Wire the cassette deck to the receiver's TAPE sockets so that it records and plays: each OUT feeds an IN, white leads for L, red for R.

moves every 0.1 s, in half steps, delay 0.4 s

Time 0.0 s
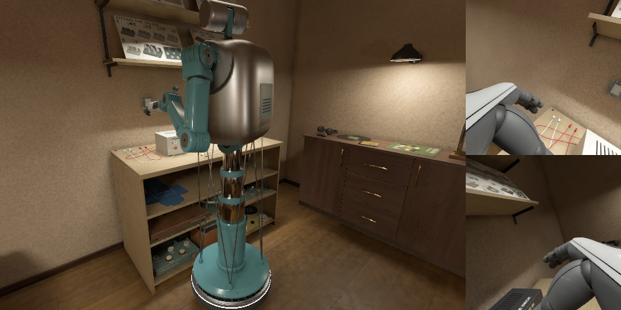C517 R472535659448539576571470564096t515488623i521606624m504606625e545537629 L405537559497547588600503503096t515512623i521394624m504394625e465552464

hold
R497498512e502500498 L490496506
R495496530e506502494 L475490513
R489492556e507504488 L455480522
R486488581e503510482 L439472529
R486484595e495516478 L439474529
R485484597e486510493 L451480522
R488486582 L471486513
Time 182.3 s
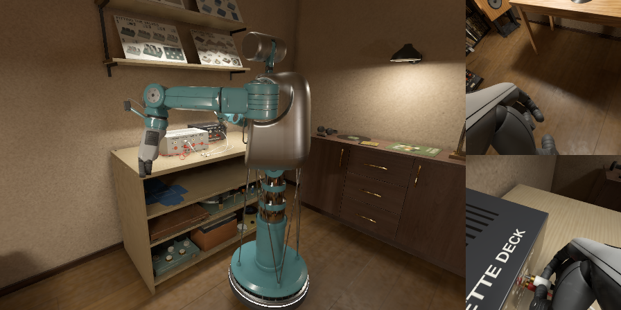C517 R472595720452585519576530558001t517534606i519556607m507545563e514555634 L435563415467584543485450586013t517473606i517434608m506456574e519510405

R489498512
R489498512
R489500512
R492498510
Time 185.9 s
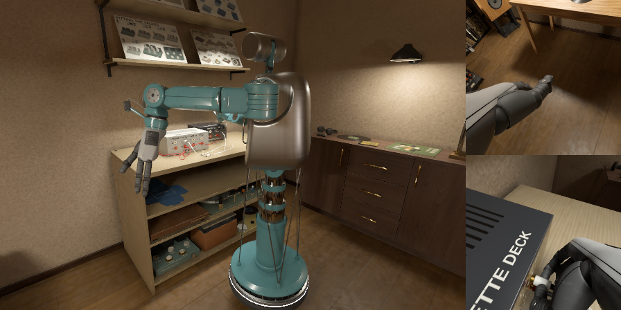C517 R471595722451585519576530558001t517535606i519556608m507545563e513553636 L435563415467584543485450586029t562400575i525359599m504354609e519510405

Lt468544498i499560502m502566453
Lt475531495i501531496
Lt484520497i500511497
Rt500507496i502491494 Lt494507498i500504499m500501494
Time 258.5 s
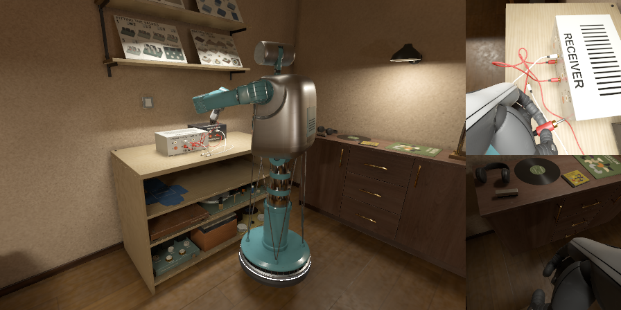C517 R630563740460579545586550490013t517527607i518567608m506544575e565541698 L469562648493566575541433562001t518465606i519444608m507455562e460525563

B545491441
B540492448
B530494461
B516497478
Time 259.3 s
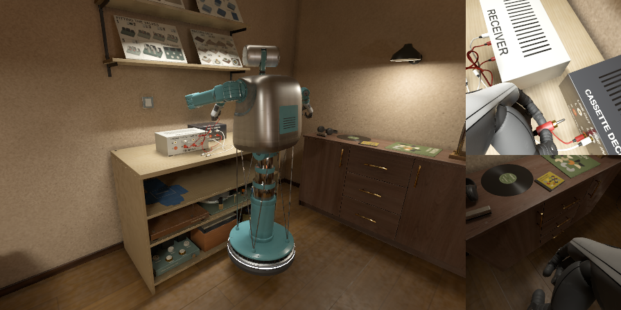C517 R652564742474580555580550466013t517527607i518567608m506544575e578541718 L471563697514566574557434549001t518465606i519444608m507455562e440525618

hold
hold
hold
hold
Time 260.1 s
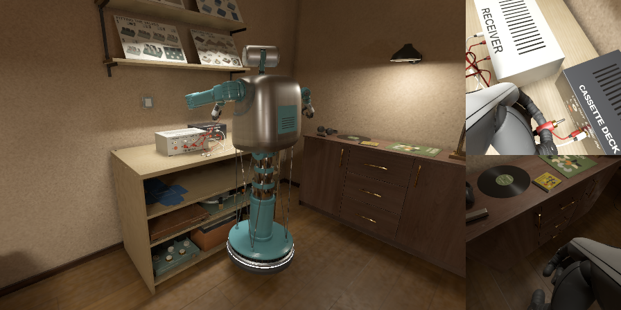C517 R652563741474579555580550466013t517527607i518567608m506544575e578541718 L472562696514566574557433548001t518465606i519444608m507455562e441525617

L494578506498502498500
L496580506498504498500
L496580504496504498500
L496578506
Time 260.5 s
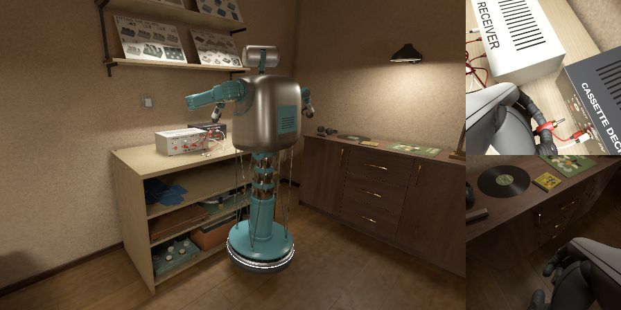C517 R652563741474579555580550466013t517527607i518567608m506544575e578541718 L472569697515566574557433548001t518465606i519444608m507455562e441528616

L496576506498502498500
L496574506
L496558504498502498500
L498540502
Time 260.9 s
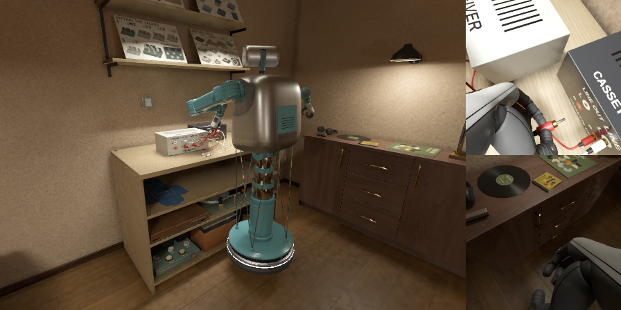C517 R652563741474579555580550466013t517527607i518567608m506544575e578541718 L471586698518567572557433548001t518465606i519444608m507455562e443536615

L498520500
hold
hold
L500500500
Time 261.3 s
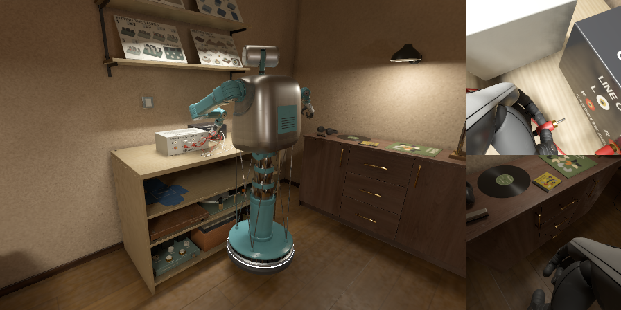C517 R652563741474579555580550466013t517527607i518567608m506544575e578541718 L470602700520568570557433549001t518465606i519444608m507455562e446542615

hold
hold
hold
L502500502
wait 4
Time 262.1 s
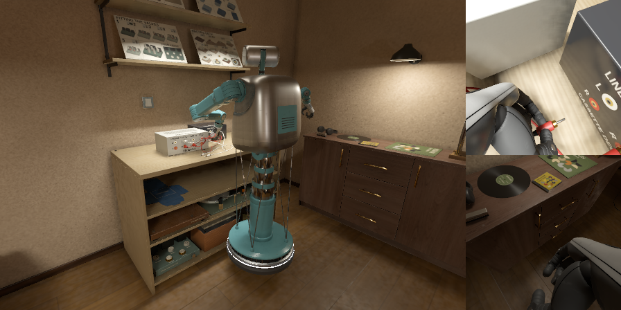C517 R652563741474579555580550466013t517527607i518567608m506544575e578541718 L470604700520568570557433549001t518465606i519444608m507455562e447543614

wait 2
L492500510
L483498519
L479498525500498498500
L477498527
L477498525500498498500
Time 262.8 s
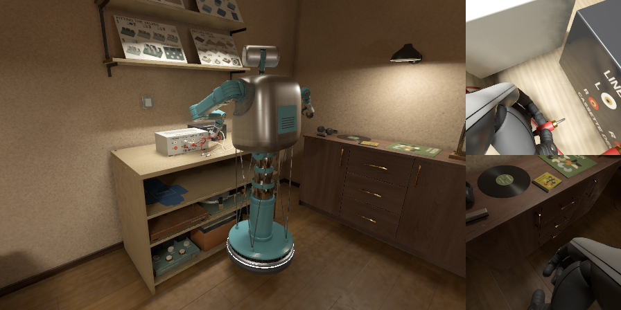C517 R652563741474579555580550466013t517527607i518567608m506544575e578541718 L470604700520568570557433549001t518465606i519444608m507455562e447543615

L481498521
L485498517
L489500512
L492500510
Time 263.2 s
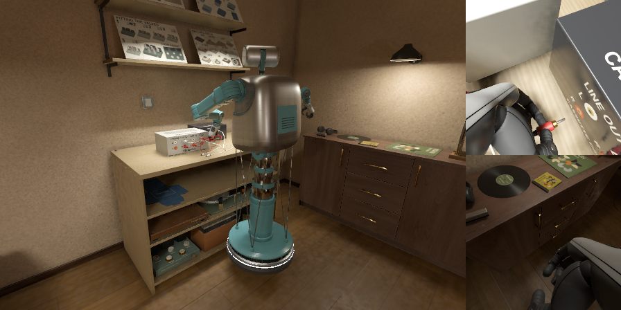C517 R652563741474579555580550466013t517527607i518567608m506544575e578541718 L465603705520568570555433549001t518465606i519444608m507455562e448542617

L494500510
L494500510
L494500508
hold
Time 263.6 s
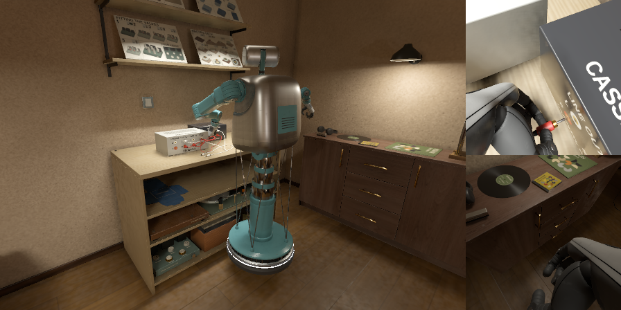C517 R652563741474579555580550466013t517527607i518567608m506544575e578541718 L462603708520568570555433550001t518465606i519444608m507455562e450541619

hold
hold
hold
L494500508
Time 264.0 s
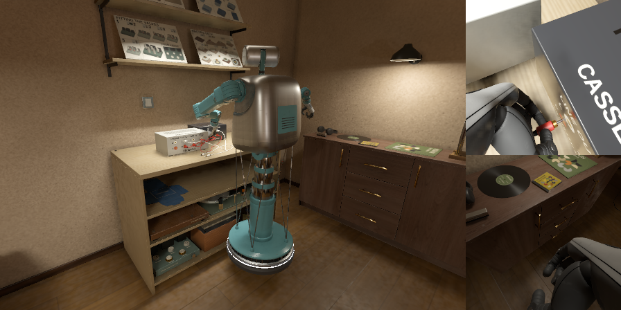C517 R652563741474579555580550466013t517527607i518567608m506544575e578541718 L461603710520568570555433550001t518465606i519444608m507455562e451540620

L489500512
L489500512
L492500510
L489498512
L487498513
L487498513
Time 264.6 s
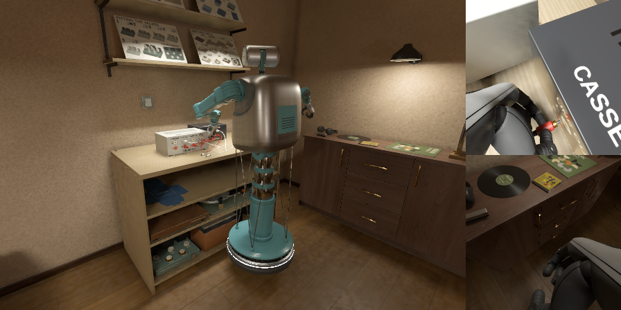C517 R652563741474579555580550466013t517527607i518567608m506544575e578541718 L460603711520568570555433550000t517465606i519444608m507455562e451540621

L489500512
L490498510
L489498512
L487498511
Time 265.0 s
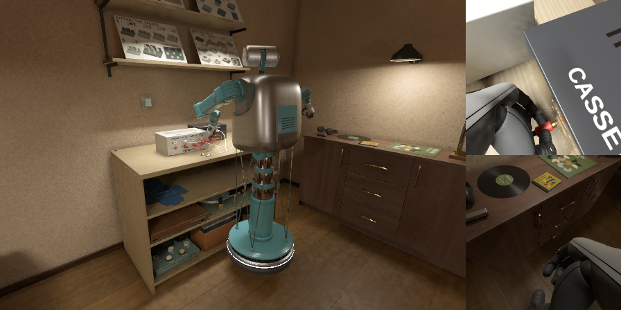C517 R652563741474579555580550466013t517527607i518567608m506544575e578541718 L459604712520568570555433550000t516465606i519444608m507455562e452540622

L487498511
L487498513
hold
hold
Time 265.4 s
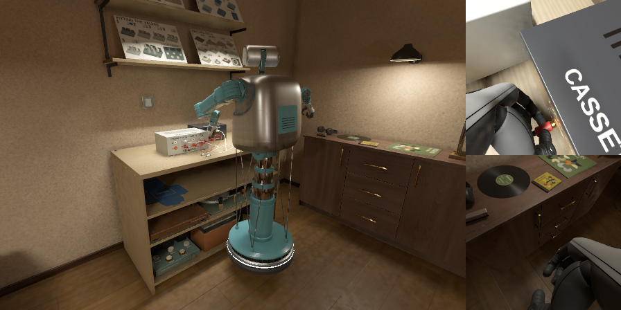C517 R653563741474579555580550466013t517527607i518567608m506544575e578541718 L459604712520568570555433550000t516465605i519444608m507455562e453540622

hold
L487500513
L487500513500500502500
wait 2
L487498511
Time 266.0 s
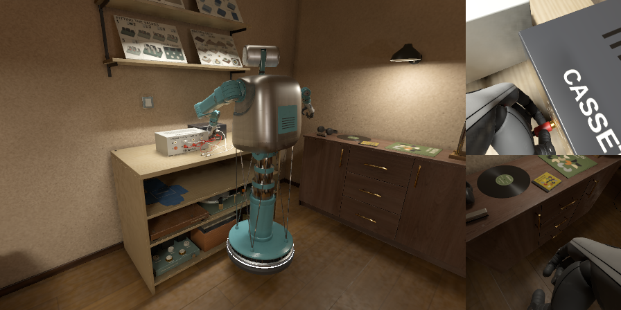C517 R653563741474579555580550466013t517527607i518567608m506544575e578541718 L459604713520568570555433550000t515465605i519444608m507455562e453540623

L490498510
L494498506
L498498500
L500498496
L504500494
L506500492
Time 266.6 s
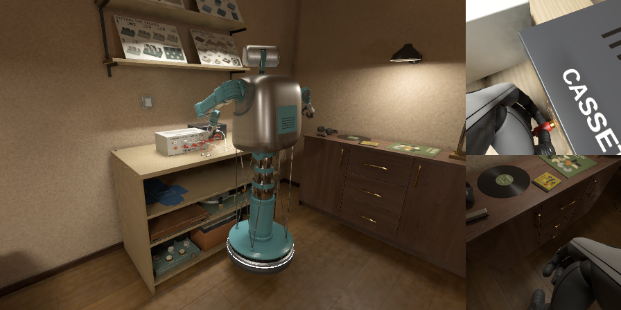C517 R652563741474579555580550466013t517527607i518567608m506544575e578541718 L459604713520568570555433550000t515465605i519444608m507455562e453540623

hold
hold
L502500498500500500500
L502500496t501488494i503512493
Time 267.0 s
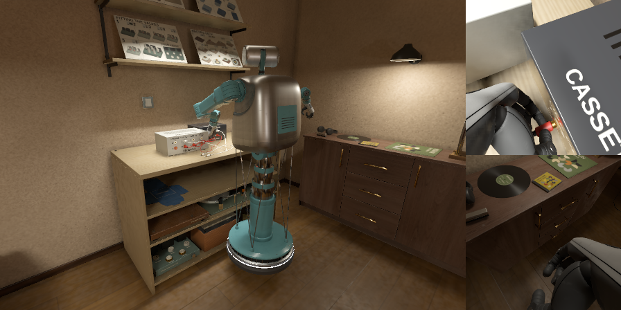C517 R652563741474579555580550466013t517527607i518567608m506544575e578541718 L459603712519568571555433550001t517465606i519444608m507455562e452540622

Lt500496498i501504498
Lt500501500i500499500
Lt500502500
Lt500502500i500498499
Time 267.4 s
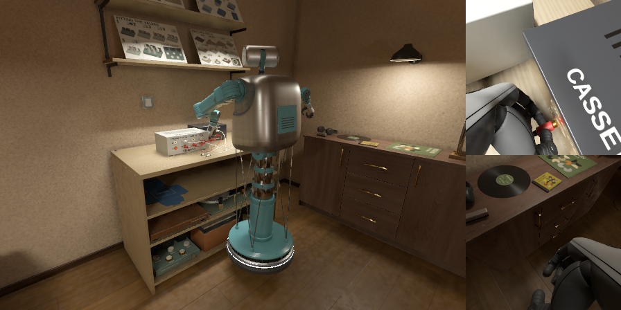C517 R652563741474579555580550466013t517527607i518567608m506544575e578541718 L459603712519568571555433550001t518465606i518444608m507455562e452540622

Lt500503500i500498499
Lt500505500i499493499m500500502
Lt500506500i499492500m500501506
Lt499503500i499494500
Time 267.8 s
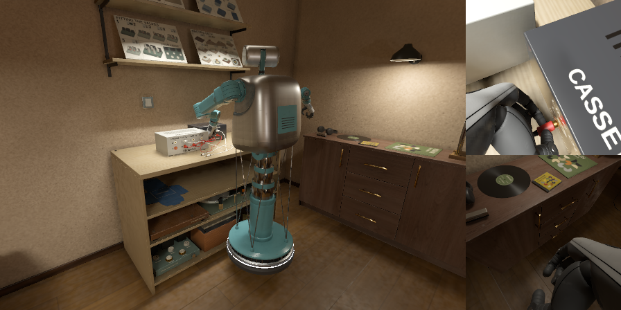C517 R652563741474579555580550466013t517527607i518567608m506544575e578541718 L459603711519568571555433550003t518467606i518442608m507455562e452540621

Li500498500m500500506
Lt500499500m500500506
Lm500500505
L500500498m500500504
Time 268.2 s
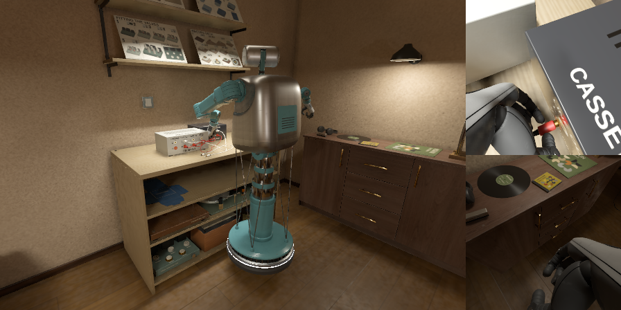C517 R652563741474579555580550466013t517527607i518567608m506544575e578541718 L459603711519568571555433550012t518473606i517434608m507456567e452540621

L501492488
L501482476
L501470468
L503458468
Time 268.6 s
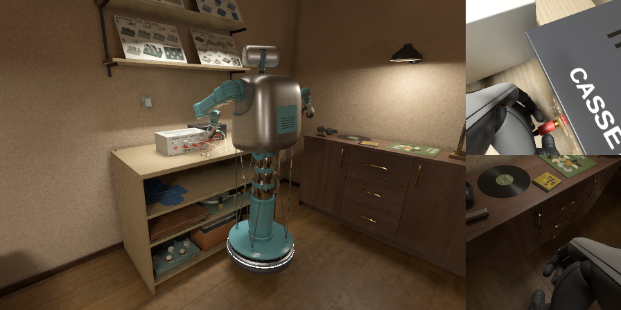C517 R652563741474579555580550466013t517527607i518567608m506544575e578541718 L459603711519568571555433550012t517472606i518434608m507456573e451540621

L507438478
L511420486t500501500i500499500
L511408488498500498500
L511404486
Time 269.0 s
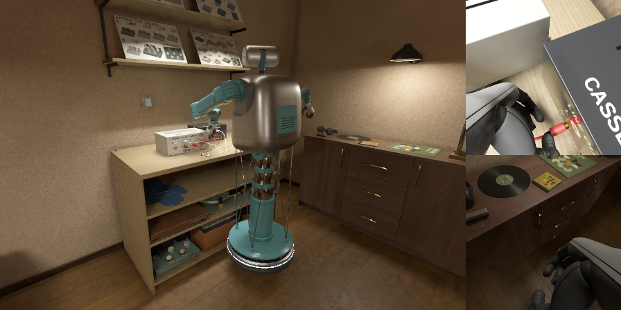C517 R652563741474579555580550466013t517527607i518567608m506544575e578541718 L460597705519568571555433550012t518472606i518434608m507456574e445538616

L511406488
L510414490
L508434492
L504458494
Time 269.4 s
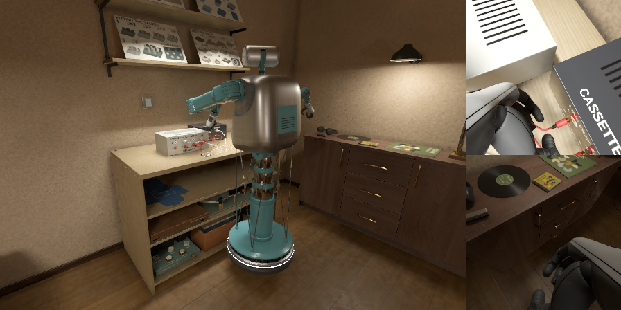C517 R652563741474579555580550466013t517527607i518567608m506544575e578541718 L462578702519568570555433550013t517473606i518433608m507456574e441530615

L502480498
hold
hold
hold
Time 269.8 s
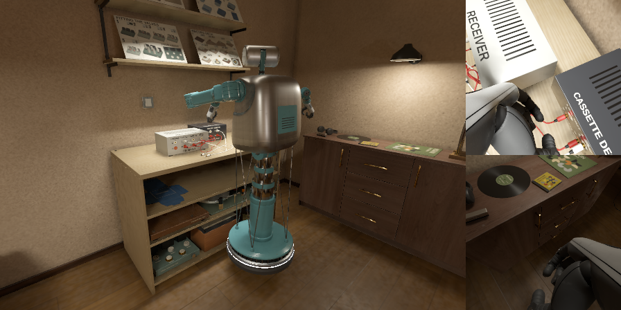C517 R652563741474579555580550466013t517527607i518567608m506544575e578541718 L464564700520568570555433550013t517473606i518433608m507456574e439523616

hold
hold
L498500500
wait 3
B500501502
B500505508
L500500500 B500511517
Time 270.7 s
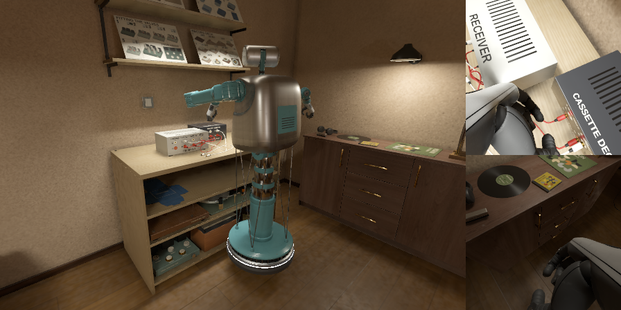C517 R652563741474579555580550466013t517527607i518567608m506544575e578541718 L464563700520568570555433550013t517473606i518433608m507456574e439523616

B500516526
B499521534
B498526541
B498531548
B498535555
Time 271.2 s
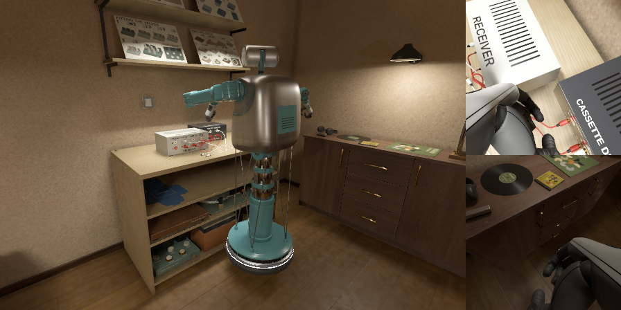C517 R645564743472579554581550469013t517527607i518567608m506544575e569541716 L458563695517569571553433552013t517473606i518433608m507456574e435523608

B498539562
B497542567
B496544571
B496546574
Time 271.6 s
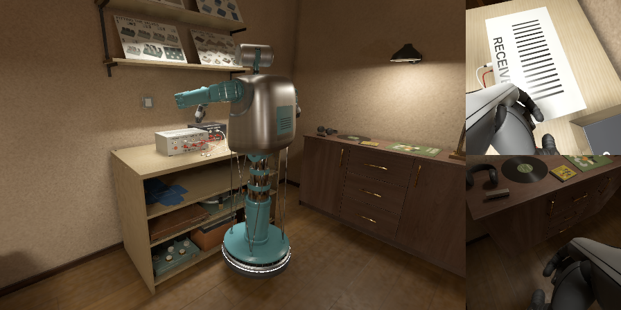C517 R621564745466579550584550479013t517527607i518567608m506544575e551541711 L440563676509569572546433558013t517473606i518433608m507456574e429523589

B496548577
B496549579
B495549579
B495549578
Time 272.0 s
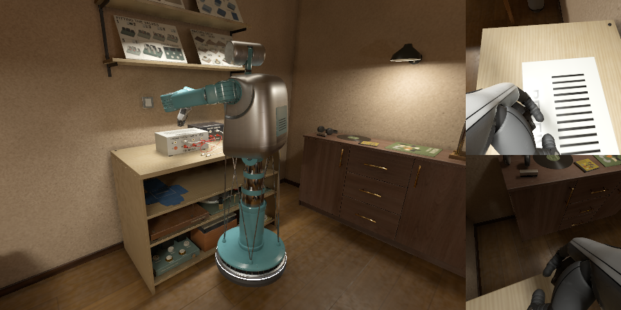C517 R577563742456580542587550496013t517527607i518567608m506544575e515541694 L414563637494568573533433566013t517473606i518433608m507456574e421523550

B496548577
B496547575
B496545572
B497542568
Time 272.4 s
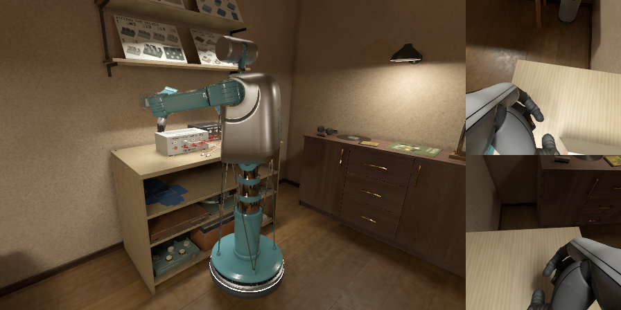C517 R521563724447580528584550520013t517527607i518567608m506544575e471541657 L393563579474568568514433573013t517473606i518433608m507456574e425523491

B497539563
B498535556
B498531550
B499527543
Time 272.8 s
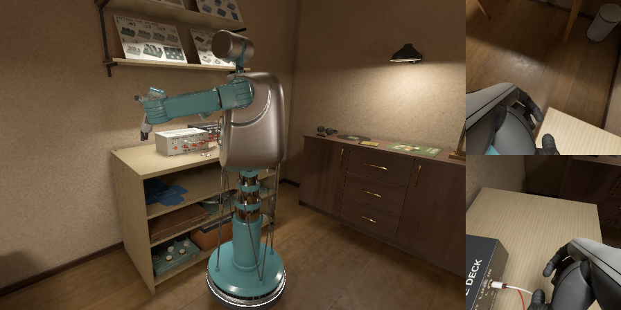C517 R480563698441580515578550539013t517527607i518567608m506544575e447541622 L389563527459568561497433574013t517473606i518433608m507456574e440523450

B499522536
B499517527
B500512519
B500506510
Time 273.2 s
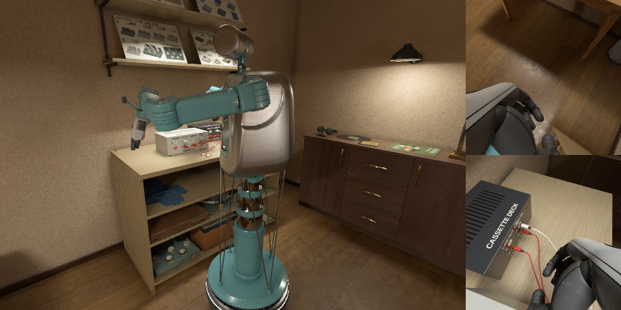C517 R454563673440580505570550552013t517527607i518567608m506544575e435541595 L393563490449568553484433572013t517473606i518433608m507456574e455523423

hold
hold
hold
hold
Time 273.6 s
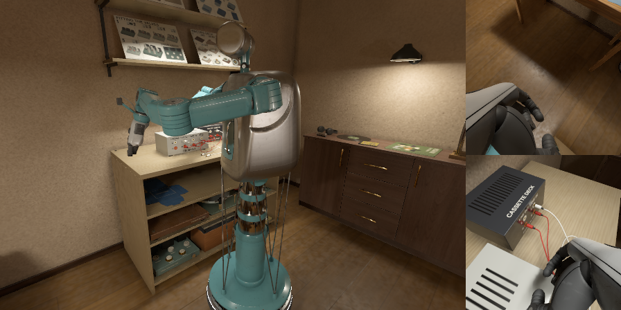C517 R444563661439579501566550557013t517527607i518567608m506544575e432541584 L397563474446568549479433571013t517473606i518433608m507456574e462523414

hold
hold
hold
hold
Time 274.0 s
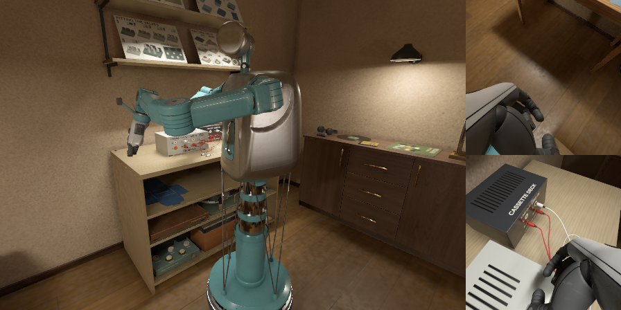C517 R443563661439579500565550557013t517527607i518567608m506544575e431541584 L397563473446568548479433571013t517473606i518433608m507456574e462523414

R500498502500504502500
R502492506500510506500
R504488510498518510500
R505482512497526514500
R507478516495534520500
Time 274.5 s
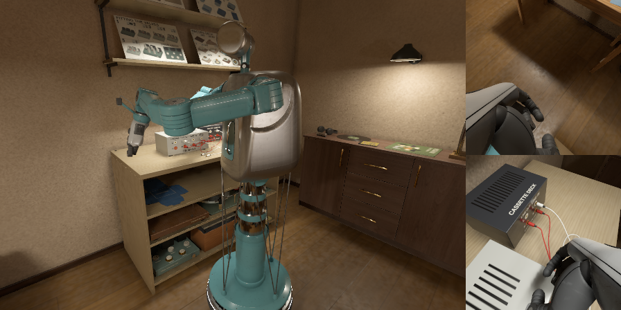C517 R443563661439579501566550556013t517527607i518567608m506544575e431541584 L397563473446568548479433571013t517473606i518433608m507456574e462523414

R511474521495540524500
R517472523493548528500
R523470525489556531500
R529472525486562533500
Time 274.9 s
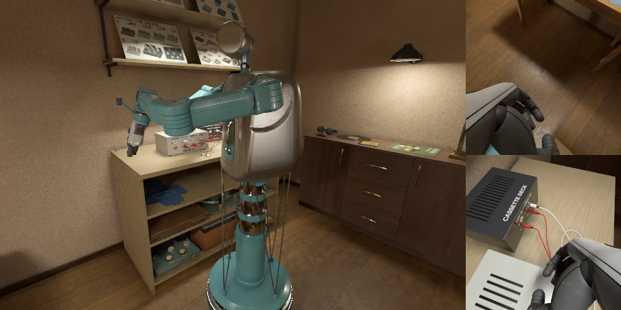C517 R444560663433574509569557546013t517527607i518567608m506544575e431538585 L397563473446568548479433571013t517473606i518433608m507456574e462523414

R535474526484566537500
R541478526480572541500
R549484522474578543500
R553492519470582543500
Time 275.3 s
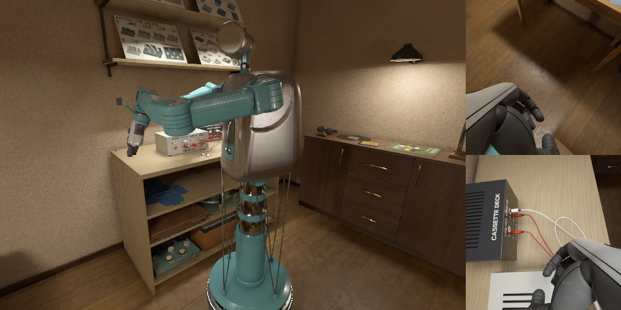C517 R448553669426560532566574515013t517527607i518567608m506544575e429529590 L397563473446568548479433571013t517473606i518433608m507456574e462523414

R557500513468584545500e518438539
R560510505464586546500e524438541
R562520497458588548500e530444543
R559530489452590548500e538446546
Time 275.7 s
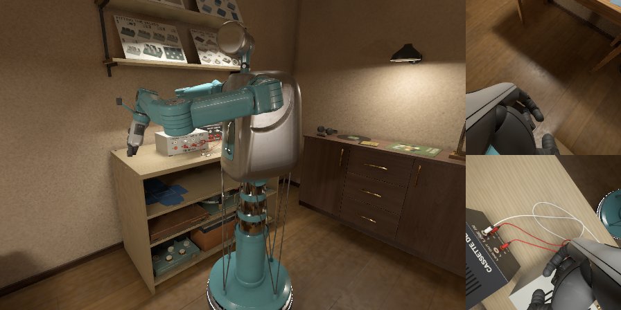C517 R457549675436546562537589472013t517527607i518567608m506544575e430517597 L397563473446568548479433571013t517473606i518433608m507456574e462523414

R555540481448590546500e540454546
R547548472444588543500e544460542
R538554462440586543500e550470544
R528556455436582543500e550476542
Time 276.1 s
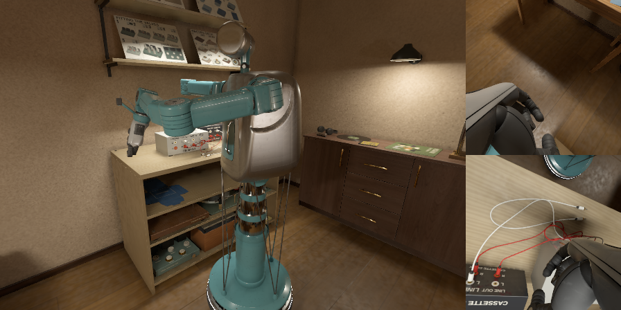C517 R473553676472552580469574441013t517527607i518567608m506544575e437502608 L397563473446568549479433571013t517473606i518433608m507456574e462523414

R520556449434578539500e552480540
R511556446432574537500e552488538
R503554442432570535500e546498534
R493550442432566531500e545502530
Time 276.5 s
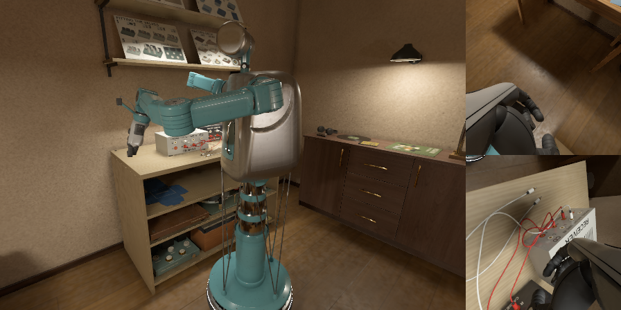C517 R483565667497580560416531456014t517527607i518567608m506544575e447495618 L397563473446568548479433571013t517473606i518433608m507456574e462523414

R487544441433560527500e541504526
R483538445435554525500e543512526
R480534447437548523500e535512522
R478528451441542521500e533514520
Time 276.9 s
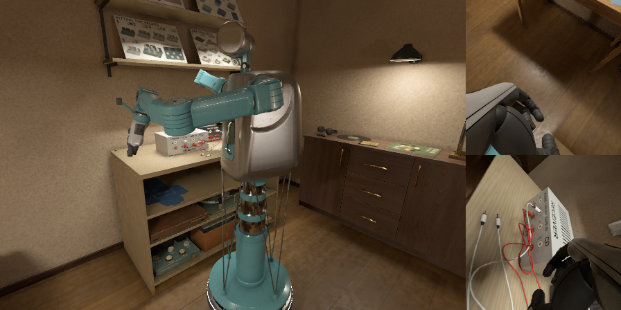C517 R483577654495599516400495500014t517527607i518567608m506544575e458493625 L397563473446568548479433571013t517473606i518433608m507456574e462523414

R476522455447536518500e527516515
R478518463453530514500e525516513
R480516467459524512500
R483512473466520508500
